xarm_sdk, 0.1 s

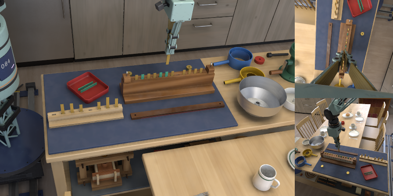R 855 106 254, -2 -1 -100, -50 87 0, 1. Base. Camera 1019 -1042 1081, -14 70 -69, 96 27 8
arm.set_servo_cartesian([855.1, 105.7, 254.0, 179.9, -1.0, -150.0])
arm.set_gripper_position(7)
base.move(0.0, 0.0, 0.0)

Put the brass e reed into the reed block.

arm.set_servo_cartesian([890.9, 136.0, 245.0, 180.0, 0.1, -150.0])
arm.set_gripper_position(0)
